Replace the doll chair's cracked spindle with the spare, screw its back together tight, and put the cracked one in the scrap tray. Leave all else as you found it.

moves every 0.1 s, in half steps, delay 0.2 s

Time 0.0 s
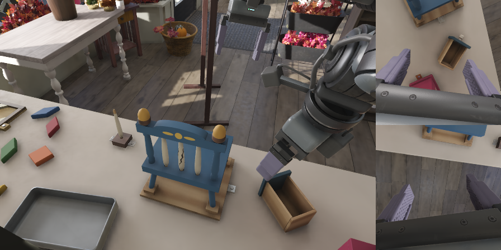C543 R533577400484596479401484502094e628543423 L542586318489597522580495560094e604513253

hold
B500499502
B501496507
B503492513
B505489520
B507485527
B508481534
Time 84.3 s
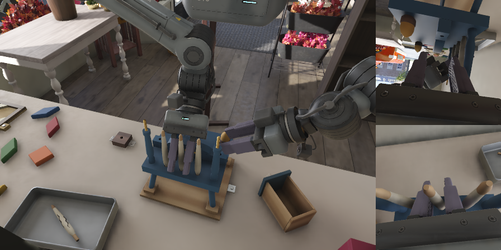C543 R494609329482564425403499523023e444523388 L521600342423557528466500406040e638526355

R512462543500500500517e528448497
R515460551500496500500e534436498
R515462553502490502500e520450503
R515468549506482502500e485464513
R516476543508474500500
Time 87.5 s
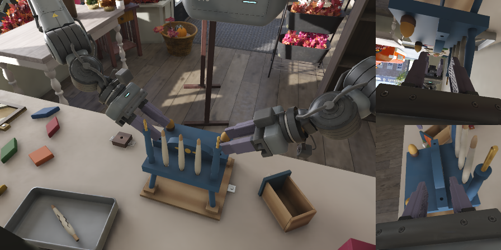C543 R485603355577557473466500406040e398525433 L521600342423557528466500406040e637526355

R506512500 L492512502
R510524497 L486522505
R512532495 L482530507
R514536493 L478534507
R514534495 L476536507
R510526495 L476536509
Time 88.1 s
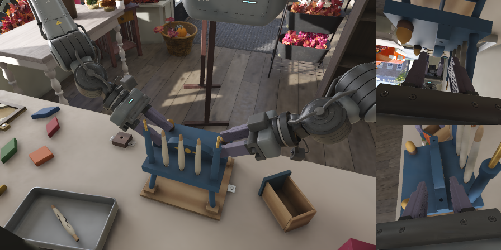C543 R487609354577557473466500406040e399529429 L517605343423557528466500406040e633529352

R506516498 L478532507
L484524505
R500502500 L490514503
L496506500
L498502500
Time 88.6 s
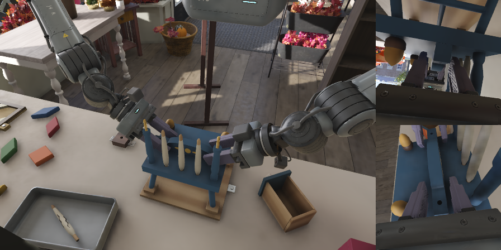C543 R489614353577557473466500406040e401531427 L512613345423557528466500406040e628534349

hold
R500500500500500500460 L500500500500500500460
hold
hold
hold
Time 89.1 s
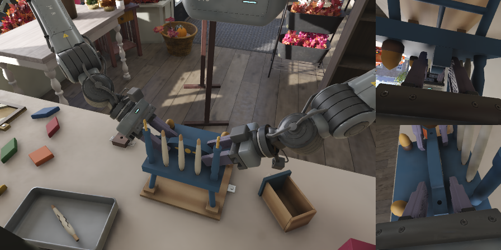C543 R489614353577557472466500406033e401531427 L511614345423557528466500406040e628534349

hold
hold
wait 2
R500486500 L500486502
R500470502 L502468502e506478500
R500442500 L502442500
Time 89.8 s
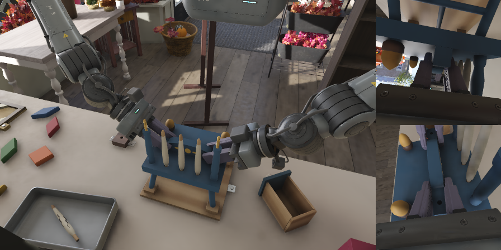C543 R489614353577557472466500406024e400531427 L512614345423557528466500406024e628533349

R500418500 L500418500
R500402500e491448525 L500402500500498500500
R500398498500498500500 L500398498
R497402490 L497402490
R493412482 L495412480e506462508
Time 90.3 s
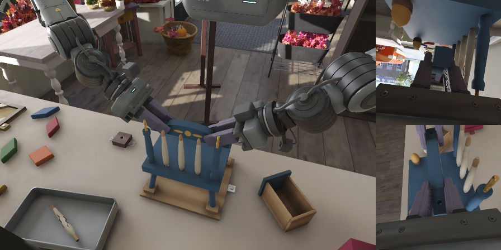C543 R489593354577557473467500406024e398519433 L512593346423558527467499406024e634523352

R488434467 L488434465e490468499
R483458451 L483460451e475482489
R481484449 L483486449e471496486
R486504457 L486504457e475498487
R491518476 L493518474
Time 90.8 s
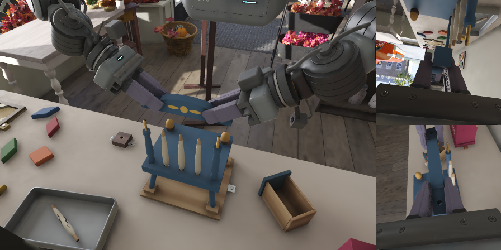C543 R486575345577558473467500406024e400513431 L509575337423557527467500406024e630516351

R495522490 L497522490
R498524498 L500524496
R500524500 L500524498
R500518500 L500518500
R500514500 L500514500
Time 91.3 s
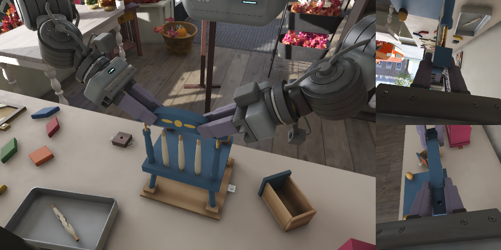C543 R485580340577557473467500405024e401516428 L507580332423557527467500406024e627518350

hold
R500508502
hold
hold
R500508502 L500508502
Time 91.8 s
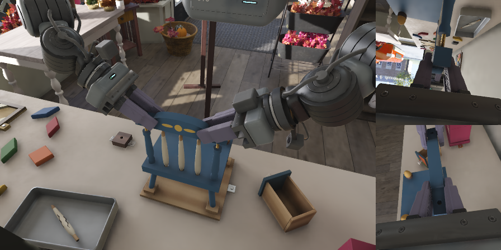C543 R484582340577557473467500406024e401516427 L507582332422557527467499406024e627519349

R500514502 L500514502
R500518502 L500522502
R500522502 L502528502
R500518502 L502534502
R500514502 L502538502
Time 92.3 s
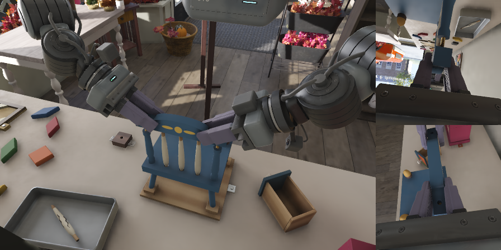C543 R484584340577557473467500405024e401517427 L507584332422557527467499406024e627520349

R500512502 L502540502
R500510502 L502544502
R500508502 L502546502
R500506500 L502542502
L502540502
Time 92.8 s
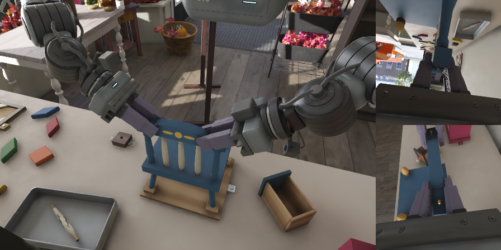C543 R484587340577557473467500406024e402519426 L507587332422556527466499406024e626522349

hold
hold
R500506502 L502538502
R500508502 L502540502
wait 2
R500506502 L502522502
R500504502500500500520 L502506502504498498520
R500502502 L502502502
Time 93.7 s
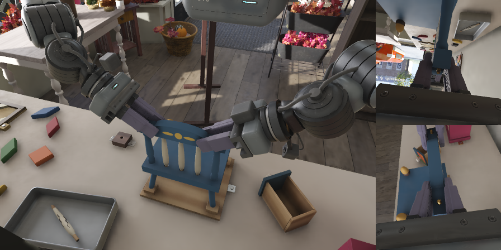C543 R484587340577557473467500405024e402519426 L507588332422557527467498406024e626522349

hold
R500502500
hold
L500500500500500500500
hold
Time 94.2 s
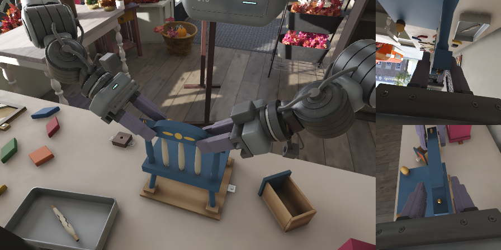C543 R484588340577557473467500406044e402519426 L507588332423557527467500406043e626522349

hold
R498490502 L502488500e504486502
R492476504500498502516 L508474498500498498515
R487458511500496508500 L516458497500494492500
R485448517501492514500e503448514 L522450503499492486500
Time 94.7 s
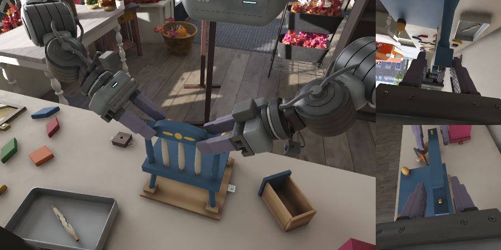C543 R484585341577558473468499405044e401517427 L508585332423558526468500405044e627520349

R485456525501486522500 L526454509499486480500
R488470531501482528500 L527466517501482474500
R492486534500484530500 L527486525502480472500
R496500538500484530500 L526502531502480472500
R500512540500484532500 L522518537502482472500
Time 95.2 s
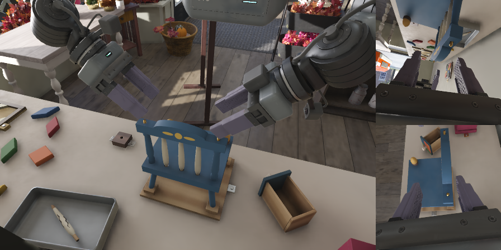C543 R480575348566573482480494402060e404503430 L515575335433572516482505402059e632510353

R502522538500484532500 L520526537502482470500
R504530538502482532500 L518534537504482470500e468474492
R506534536502482532500 L516538535502482470500e459472490
R508538536500484530500 L516544535502482470500e451476487
R510542536500482530500 L512544533502482470500
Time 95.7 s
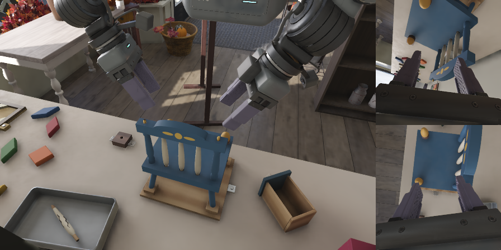C543 R481581358543590491498491400060e411492425 L520583345453588508502510401059e625503352

R512546531502480530500 L510544532502482470500
R512548529502480530500e556478453 L509544528500482470500
R513548527501480528500e560482453 L507544526498482470500
R515546525501478526500 L505544526498482470500
R515546521501478524500 L503540522499482472500
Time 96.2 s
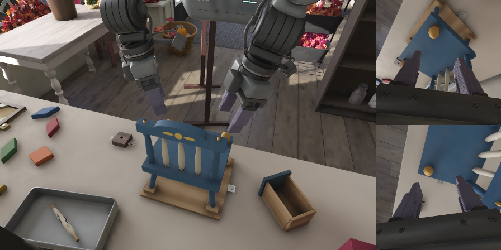C543 R484594367518598497519494402060e425486414 L523595353479598502522507403059e607499348

R515540517501480522500 L503534520499484474500
R511530511501484516500 L503526514499490480500
R506518506501490510500 L500516508499494488500
R504508502 L500508504
hold
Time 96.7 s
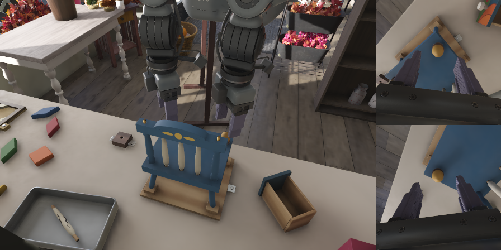C543 R487603371501600500535500406060e438486404 L524603358499600500535500406059e590500346

R500500500500500500500
L500500500500500500500
hold
R500508500 L500508500
R502516500 L500516500
R502528500 L500528500
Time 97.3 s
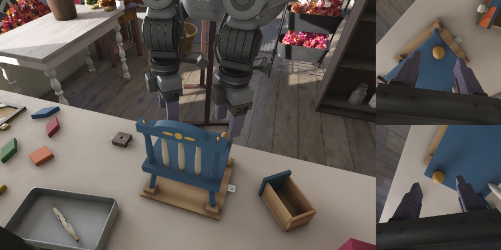C543 R487604371500600500536500407060e438487403 L524604358499600500535500406059e589500346

R502538500 L498538500e486518495
R500540500 L498540500
R498536500e499530484 L500534500
R500526500e491530488 L500526500
R500516502e492528492 L500516500
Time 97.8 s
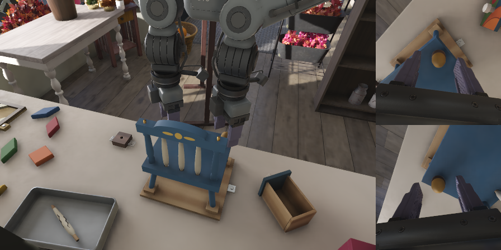C543 R487613371500600500536500407060e439493399 L524613358500600500535500406059e586505344

R500506500e494514498
Re498504500
hold
R500500500500500500460 L500500500500500500460
R500500500500500500460 L500502500500500500460
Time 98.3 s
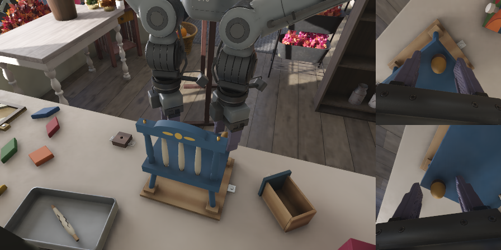C543 R487615371500600500536500407060e438497398 L524615358499600500535500406059e586507344

R500500500500500500460 L500500500500500500460
L500500500500500500460
R500500500500500500460 L500500500500500500460
R500500500500500500460
R500500502500500500471
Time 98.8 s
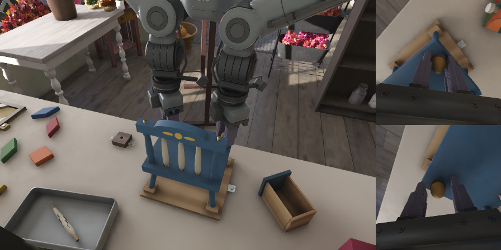C543 R487615371500600500536500407029e438497398 L524615358499600500535500406026e586507344

hold
R500500500
hold
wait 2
R500486500500498500500 L500486500500498498500
R500468498500496500500 L500470498500494498500
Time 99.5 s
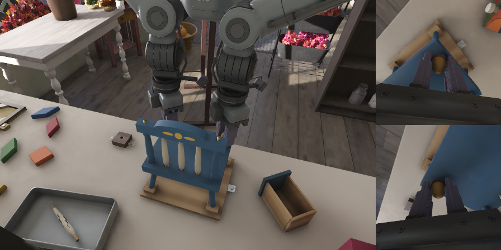C543 R487615371500600500536500407026e437497398 L524615358499600500535500406026e586507344

R498442494500490500500 L498448496500484500500
R497420490500484500500 L498430494500474500500
R495408484500480500500 L497420490502468500500e521454515
R491406478500476502500 L495420488502464500500
R486412463500474500500 L493426478500462500500
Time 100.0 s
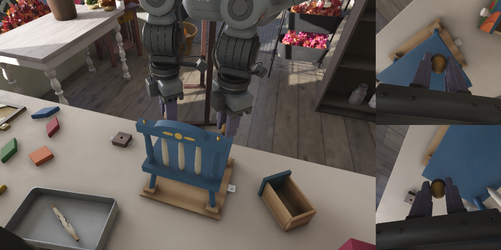C543 R487601369500600500544499410026e436486405 L524602357500600500549500413026e590499346

R481422447502472500500 L490434470500462500500
R476438433502474500500 L486442459500462500500
R474454427500476500500 L483448451500462500500
R474474429498480500500 L481456445500462500500e486482509
R477492435498484502500 L481466441500464500500e480486507
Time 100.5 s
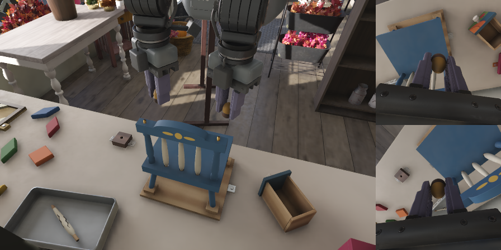C543 R482580356501600501565500424026e440477410 L521584349500600500577500436026e592492349

R483506453500490502500 L479480437500466500500e474496503
R490512470500496500500 L479492437500472500500
R495512486 L483506453498482500500
R498510494 L488514469498490500500
L495514484
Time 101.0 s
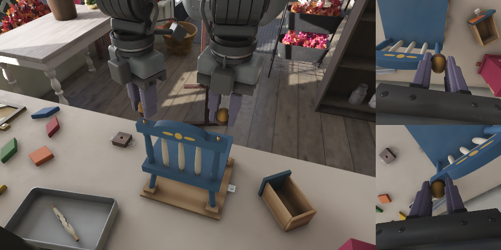C543 R477579343500600500572500431026e445479406 L515577333500600501592501462026e585491350

L498510494
hold
hold
hold
R498502500 L502502500
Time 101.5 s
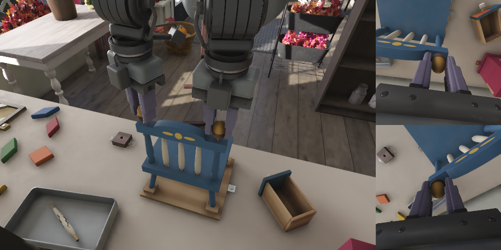C543 R477580343500600500572500431026e445480405 L514580330500600500593500464026e584493349

R498506500 L502506500
R500510500 L500510500
R500512500 L500512500
R500510500 L500510500
R500508500500506500500 L500508500500508500500
R500506500500546500500 L500506500500546500500
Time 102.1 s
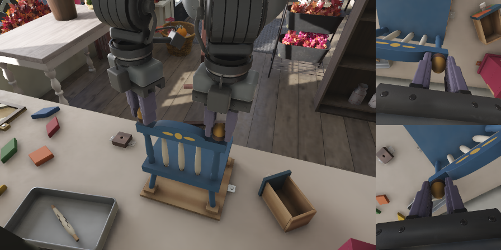C543 R477582343500600500572500431026e444481405 L514582329500600500593500464026e584494349

R500506500500588500500e486518495 L500506500500588500500e494482508
R500506500500606500500 L500506500500608500500
R500506500500610500500 L500506500500610500500
R500506500500612500500 L500506500500612500500e491476515
R500506500500612500500 L500506500500612500500
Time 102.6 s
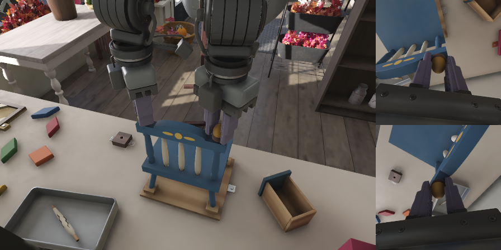C543 R477582342500600500517500401026e441485403 L514582329500600500553500415026e583490351

R500506500500610500500 L500506500500612500500
R500506500500610500500 L500506500498612500500e489476517
R500506502500612500500 L500506500498612500500
R500506502500612500500e494512496 L500506500500610500500e494492506
R500506502500612500500e500504498 L500506500500610500500e500502498
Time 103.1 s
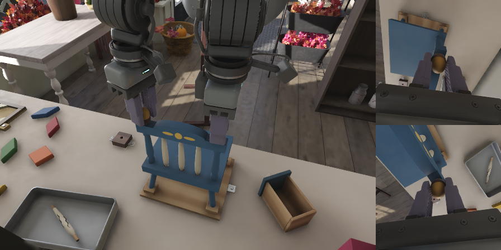C543 R477582342500600500424500436026e436492401 L514582329500600500453500411026e580483355

R500506502500612500500e500500498 L500506500498612502500e500502498
R500506502500612500500e500504498 L500506500500612500500e502504496
R500506502500610500500e500502498 L500506500500612500500
R500506502500610500500e500504500 L500506500500612502500e502502498
R502506502500612500500e500502500 L500506500500612502500e504510494
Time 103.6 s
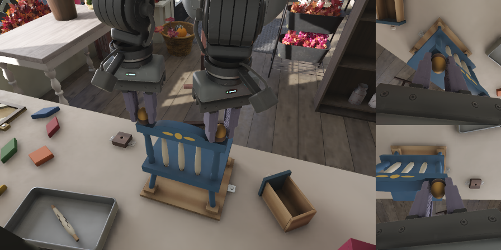C543 R477582342500600500406500534026e436492401 L515582329500600500400500495026e580482356

R502506502500612498500e498504500 L500506500500612500500e502504498
R502506502500610498500e500500500 L500506500500612502500e500502498
R502506502500610500500e498504498 L500506500500612502500e500500500
R502506500500612500500e500504498 L500506500500610502500e502504498
R502506500500612498500e498504500 L500506500500610502500e502504498
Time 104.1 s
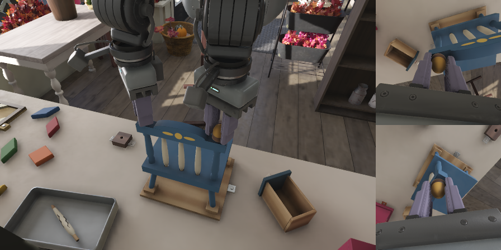C543 R477582342500600500481500598026e436492401 L514582329500600500445500584026e580482356

R502506500500612500500e498502500 L500506500500612502500e502504498
R502506500500610500500e498504498 L500506500500612500500e502506496
R502506500500610500500e498502500 L500506500500612500500
R502506500500612500500e498502500 L500506500500612500500e502504496
R502506500498612500500 L500506500500612500500
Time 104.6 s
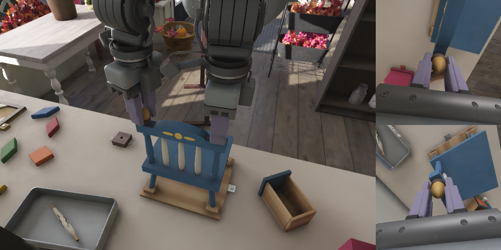C543 R477582343500600500575500566026e436492401 L514582329500600500544500590026e579482356

R502506500500612500500e498506498 L500506500500612500500
R502506500500604500500 L500506500500604500500
R502506500498564500500e498506498 L500506500500564500500
L500506500500524500500
R502506500500504500500
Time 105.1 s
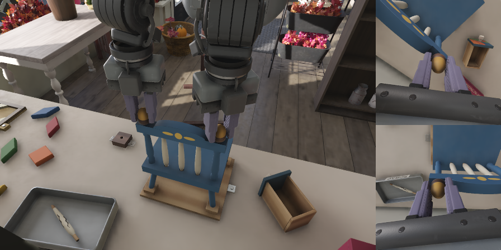C543 R477582343500600500597500474026e435494401 L514582329500600500599500514026e578479358

hold
hold
R500506500500500500510 L500506500500500500510
R500506500500500500509 L500506500500500500508
hold
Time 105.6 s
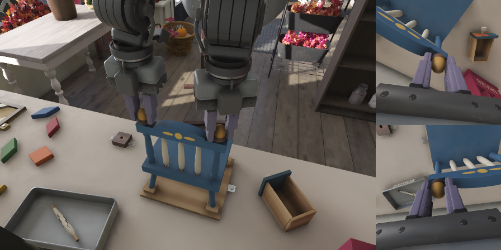C543 R477582343500600500595500470026e435494401 L515582329500600500600500509026e578479358

hold
hold
hold
R502500500500492500500 L500500500500494500500
R502500500500454500500 L500500500500454500500
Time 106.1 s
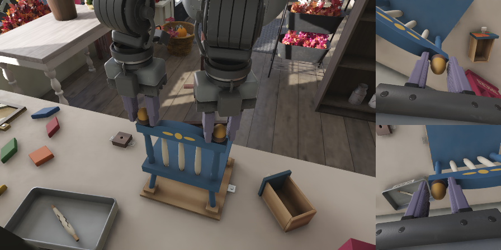C543 R477583343500600500595500470035e435494401 L514583329500600500600500509034e578479358

R500500500500414500500e510480505 L500500500500412500500
R500500500500394500500 L498500500500394500500
R500500500500390500500 L500500500500390500500
R500500500500390500500e516472507 L500500500500390500500
R500498500500390500500 L500500500500390500500
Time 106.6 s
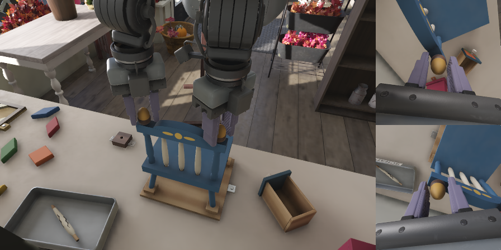C543 R477583343500600500590500544035e438490402 L514583330500600500566500575034e580484354

R500498500500390500500 L500500502500390500500
R500500500500390500500e518474507 L500500500500392500500
R500500498500390500500 L500500500500390500500
R500500500500390500500e508490504 L500500500500390500500
R500500500500392500500e498500502 L500500500500390500500e502508498
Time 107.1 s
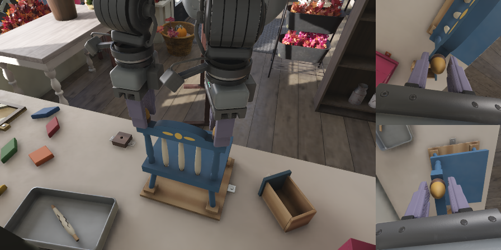C543 R477583342500600500507500600035e443482404 L514583330500600500469500595034e583491350

R498500500500390500500e496502500 L500498500500390500500e498498502
R500500500498390500500e498502500 L500498500500390500500e498496502
R500500500500390500500e496502500 L500500500500390500500e498500500
R500500500500390500500 L500500500500390500500e498496502
R500500500500390500500e500500500 L500500500500390500500e498498500
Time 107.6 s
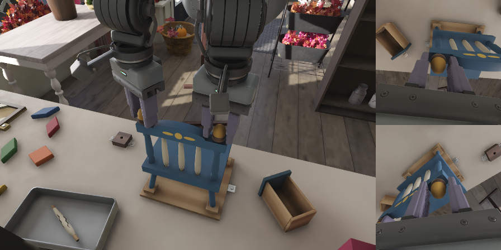C543 R477583343500600500418500557035e443483404 L515583330500600500402500521034e584493349

R500500500500390500500 L500500500500392500500e500504498
R500500500500392500500e498500500 L500500500502390500500e500502500
R500498500500390500500e494504500 L500500500502390500500e500502500
R498500500500390500500e498500500 L500500500500390500500e498498502
R500500500500390500500e500500500 L500500500500390500500e500500500
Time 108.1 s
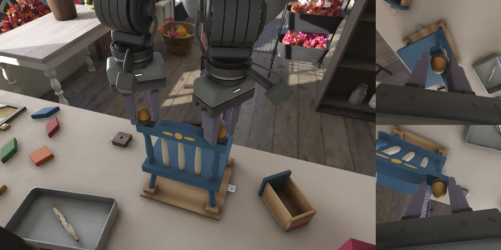C543 R477583343500600500409500458035e443482404 L515583330500600500432500427034e583493349

R502500500500390500500e502498500 L500498500500390500500e498498502
R500500500500390500500e500498500 L500500500500390500500e500500500
R500498500500390500500e498500500 L500500500500390500500e498498502
R500500500500390500500 L500500500500390500500
R500500500500390500500 L500498500500390500500e500500500
